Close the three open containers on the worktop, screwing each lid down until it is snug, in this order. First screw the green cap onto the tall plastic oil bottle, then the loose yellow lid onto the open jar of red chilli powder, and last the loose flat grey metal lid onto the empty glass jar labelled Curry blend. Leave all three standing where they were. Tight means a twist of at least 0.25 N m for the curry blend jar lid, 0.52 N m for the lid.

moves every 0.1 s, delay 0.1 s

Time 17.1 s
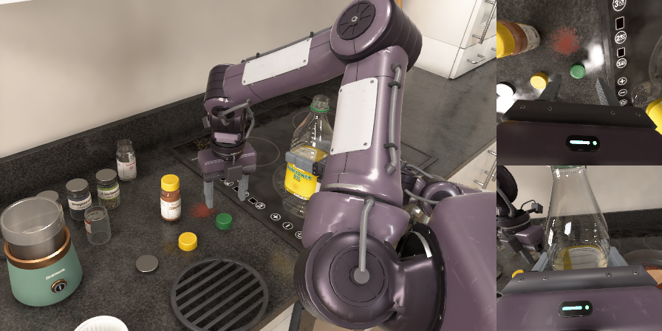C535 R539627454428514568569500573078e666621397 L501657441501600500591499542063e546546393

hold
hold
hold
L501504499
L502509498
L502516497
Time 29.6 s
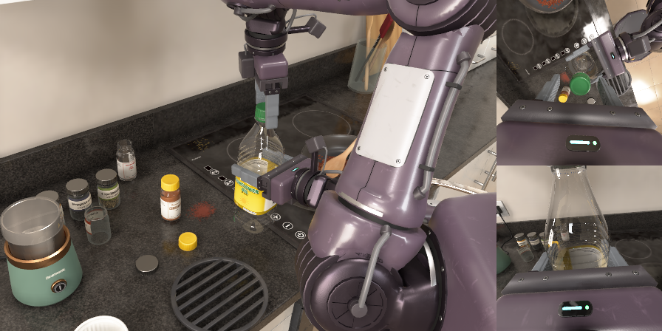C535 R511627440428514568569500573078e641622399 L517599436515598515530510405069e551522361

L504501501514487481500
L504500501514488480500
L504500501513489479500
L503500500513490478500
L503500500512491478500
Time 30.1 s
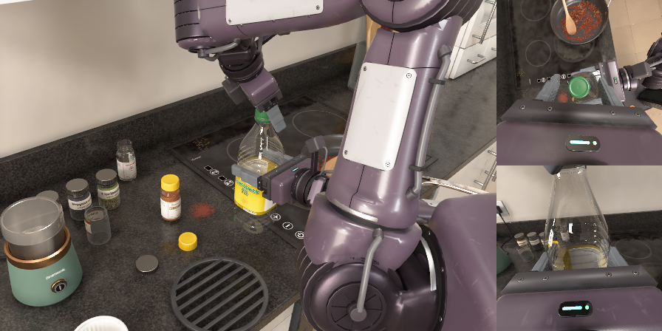C535 R512627440428514568569500573078e641622399 L519599437541581541553515417069e543520358

L503499500511491477500
L503498500510492478500
L503498500508494481500e461504497
L503498499507496484500
L502499498505497488500
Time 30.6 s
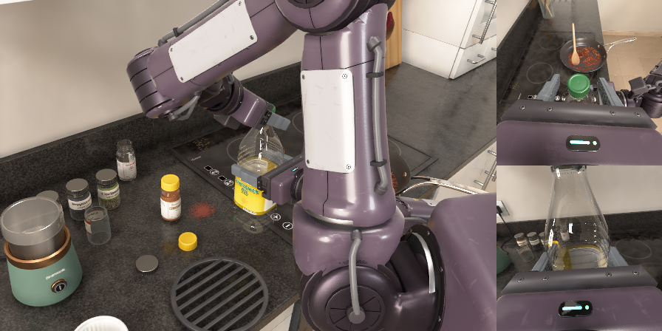C535 R511627440428514568569500573078e641622399 L520599438561551561569504428069e524519355

L501499499503498493460
L502499499501499497460
L502499499500500499460
hold
L501499498
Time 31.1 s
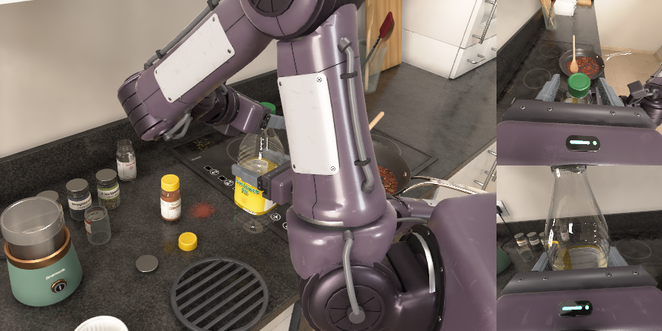C535 R512627440428514568569500573078e641622399 L520599438564542564571500430059e516521355

L501499498500500500460
L501499498500500500460
L502499499500500500490
L502499499500500501490
L502499499500500501490
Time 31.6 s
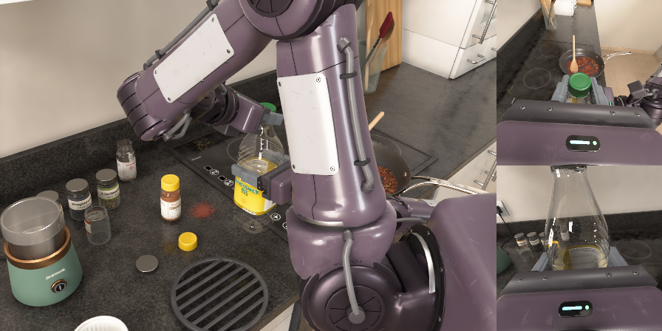C535 R512627440428514568569500573078e641622399 L520599438564543564571500430035e517521355

L501499498
hold
hold
hold
hold
R501499499500500500531
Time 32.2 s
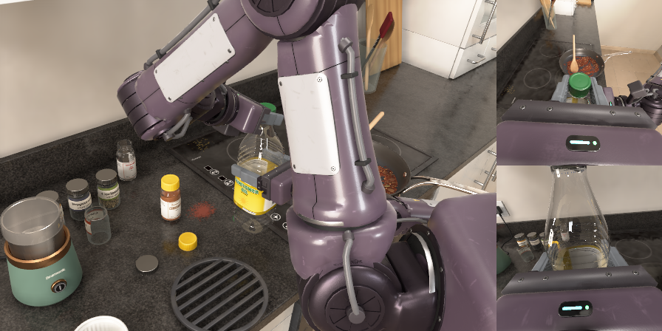C535 R511627440428514568569500573078e641622399 L520599438564543564571500430035e517521355

hold
R501499499
hold
hold
hold
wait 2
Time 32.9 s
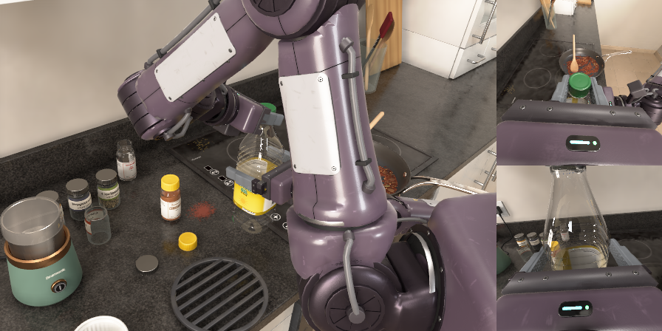C535 R511627440428514568569500573109e641622399 L520599437564543564571500430035e517521355

R504499496
R508498492
R515496486
R523494478
R529494474 L500499501500499500500
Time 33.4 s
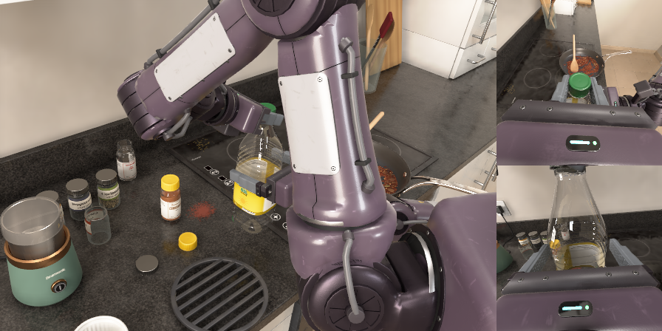C535 R516626436428514568569500573109e647622399 L520599438564543564571500430035e517521355

R530494473 L497499504499497500500
R525494476 L491500511497494501500
R517496483 L485501518495489502500
R509498491 L478502526494485503500e520502518
R504499496 L473502532493481503500e529506528
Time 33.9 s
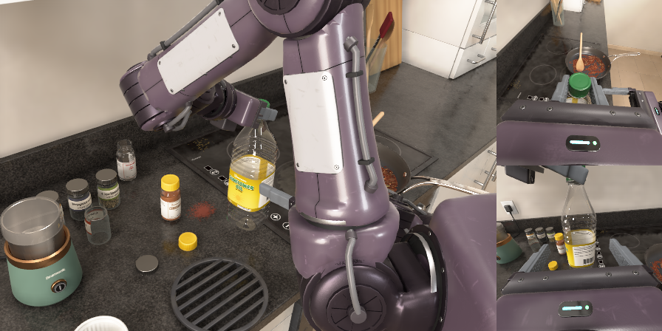C535 R528624424428514568569500573109e656620399 L516600443557546568577498437035e519521356

L470501535494479502500e530509530
L469500535497478502500e530512532
L467499534499478502500e532517535
L466498533500478502500e530522535
L465499532502479502500e521519527
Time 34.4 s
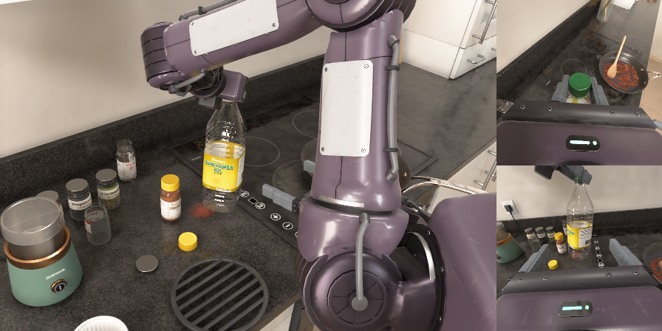C535 R529624424428514568569500573109e656620399 L497601464523555580597497474035e538528376

L463499531504479502500e510514519
L461500527505479502500e505512515
L461502524506480502500e502513514
L466504520507482502500
L472507515507486502500
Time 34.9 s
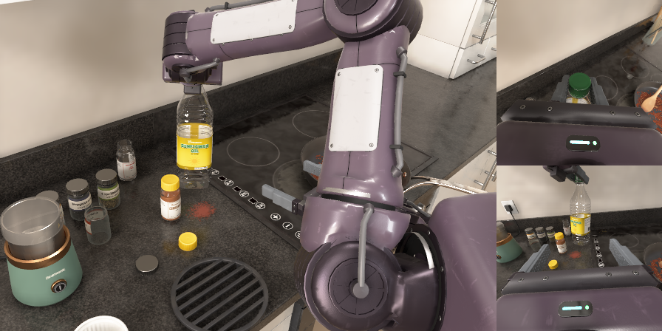C535 R528624424428514568569500573109e656620399 L478602479493550587600500508035e541534382

L480509510505490501500
L489511504503494501500
L495510500e502512511
L499506499e505512511
L501503499e503509507
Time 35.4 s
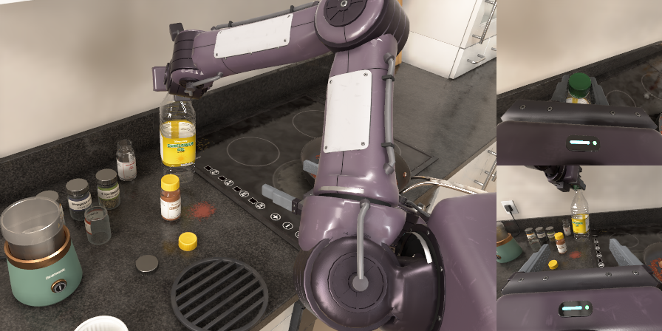C535 R528624424428514568569500573109e656620399 L468608485478543588597500524035e541541389

Le500505504
hold
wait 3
L501500498500500500537
hold
hold
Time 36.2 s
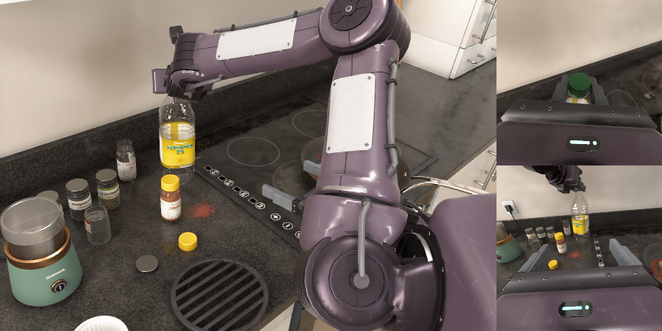C535 R529624424428514568569500573109e656620399 L468608485478542588597500524035e542542390

hold
L501499499
hold
L502498498
L503496494
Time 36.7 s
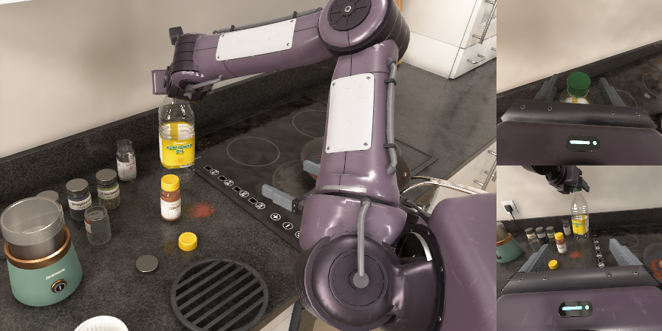C535 R528624424428514568569500573109e656620399 L468609485478542588597500524072e542542390

L504494488
L504496478498500500500
L503501470495501499500
L500509465491502499500
L494518464488503498500e489497499
